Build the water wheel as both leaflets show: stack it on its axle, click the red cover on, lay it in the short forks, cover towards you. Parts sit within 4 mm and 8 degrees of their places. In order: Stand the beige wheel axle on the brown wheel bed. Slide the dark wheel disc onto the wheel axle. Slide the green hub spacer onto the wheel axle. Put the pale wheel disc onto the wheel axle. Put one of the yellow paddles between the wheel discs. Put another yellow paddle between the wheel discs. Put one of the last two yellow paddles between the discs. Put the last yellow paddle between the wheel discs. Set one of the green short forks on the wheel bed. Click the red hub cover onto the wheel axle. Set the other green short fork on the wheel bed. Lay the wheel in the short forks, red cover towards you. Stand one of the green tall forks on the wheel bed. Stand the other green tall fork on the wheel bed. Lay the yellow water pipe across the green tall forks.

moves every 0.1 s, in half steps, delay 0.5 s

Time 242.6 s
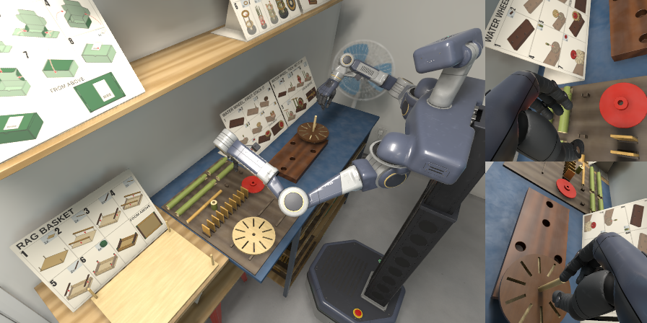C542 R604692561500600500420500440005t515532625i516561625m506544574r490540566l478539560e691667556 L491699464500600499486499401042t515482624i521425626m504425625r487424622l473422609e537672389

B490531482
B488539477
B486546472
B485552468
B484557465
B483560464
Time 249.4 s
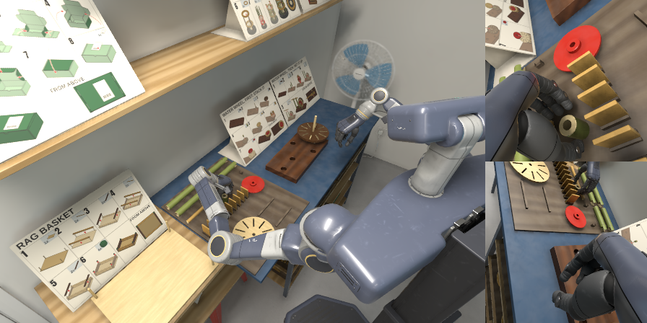C542 R607692485500600500402500478005t515532625i516561625m506544574r490540566l478539560e684667444 L476736452500600500445500416042t515482624i521425626m504425625r487424622l473422609e485688360

Lt500496500i500506500m500505500r500505500l500505500
Lt500496500i500506500m500505500r500505500l500505500
Lt500496500i500507500m500505500r500505500l500505500
Lt500496500i500507500m500505500r500505500l500505500
Lt500496500i500507500m500505500r500505500l500505500
Lt500501500i500502499m500506500r500505500l500505500
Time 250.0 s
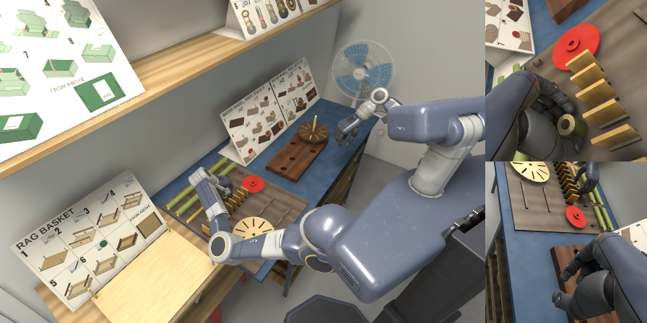C542 R607692485500600500403500478005t515532625i516561625m506544574r490540566l478539560e684667444 L476736452500600500445500416032t515477624i521431626m504430625r487429622l472427609e485689360

Lt500495499i500503498m500501499r500508500l500507500
Lt501490498i499505498r500506500
Li500504499
Lm500502499r500502500l500502500
Li500506499m500503499
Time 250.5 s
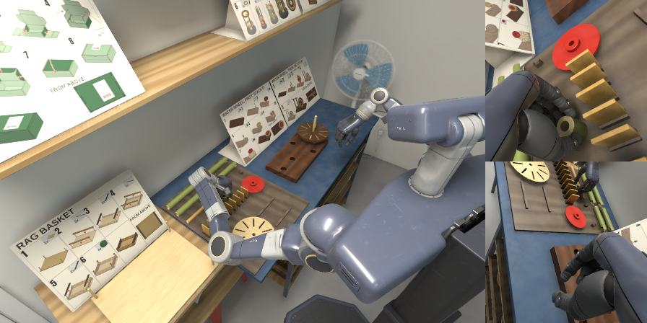C542 R607692485500600500403500478005t515532625i516561625m506544574r490540566l478539560e684667444 L476736452500600500445500416020t515473625i521440626m504437626r487437622l472435609e485689360

Lm500504499
Li499506498
Lt501491498
L501492497
L501478497
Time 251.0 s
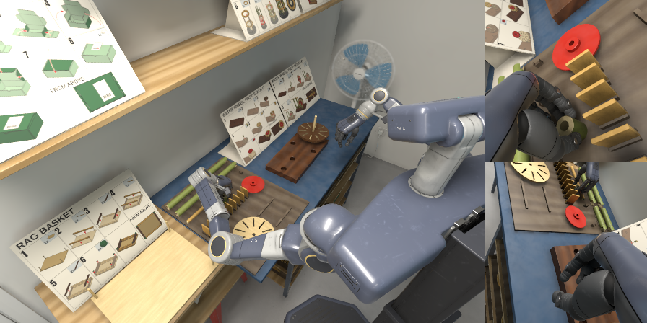C542 R607692485500600500403500478005t515532625i516561625m506544574r490540566l478539560e684667444 L476736452500600500445500416019t515472625i522440626m504436625r487444622l472442609e485688360

L504456500
L514436502500498500500
L533428504500496500500
L556430511500494500500e491480504
L577440517500492500500e494484512
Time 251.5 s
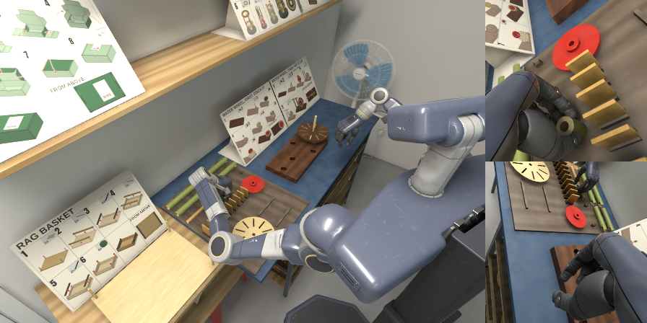C542 R607692485500600500403500478005t515532625i516561625m506544574r490540566l478539560e684667444 L476736452500600500445500416018t515472625i521441626m504437626r487445622l472443609e485688360

L590452521500490500500e501490520
L597460523500490500500e506492526
L598460524500490500500e509490533
L597460523499490498500e510486540
L597460523501490497500e512482543
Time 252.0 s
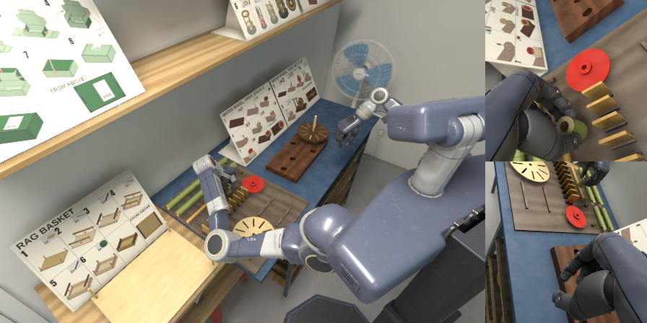C542 R607692485500600500403500478005t515532625i516561625m506544574r490540566l478539560e684667444 L484720454500600500448500415018t515472625i521441626m504437626r487445622l472443609e483684360

L595460523502490499500
L594460522500490500500
L596460521500490500500
L595458523502490499500e529466561
L593460522502490499500
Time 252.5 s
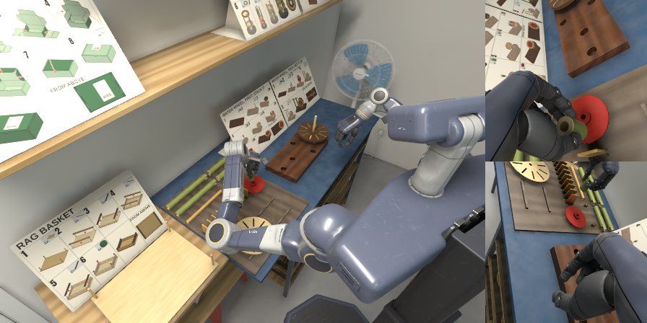C542 R607692485500600500403500478005t515532625i516561625m506544574r490540566l478539560e684667444 L510708461500600500456499410018t515472625i521441626m504437626r487445622l472443609e484681367

L586464519500492500500
L569472514500494500500
L545480510502494499500
L523488502
hold
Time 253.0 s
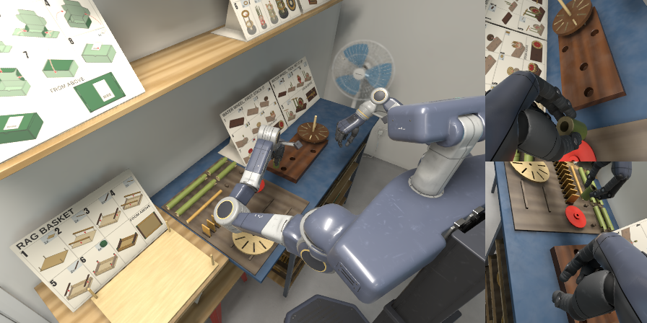C542 R607692485500600500403500478005t515532625i516561625m506544574r490540566l478539560e684667444 L537697469500600500465500406018t515472625i521441626m504437626r487445622l472443609e490674382

hold
hold
hold
L501498497
hold
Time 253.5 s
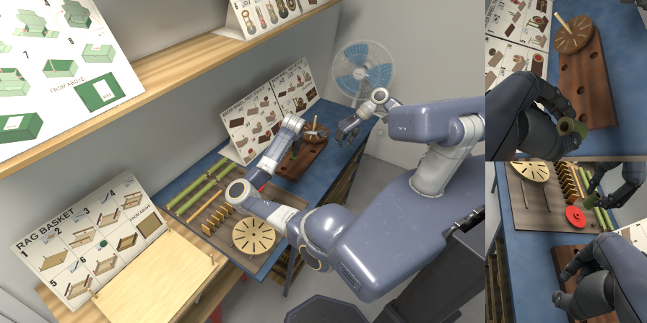C542 R608692485500600500402500478005t515532625i516561625m506544574r490540566l478539560e684667444 L553690473500600500471500404018t515472625i521441626m504437626r487445622l472443609e498668393

B501497501
Lt500490498 B502491504
B503485506
B505479508
L504500500498500501500 B507473511
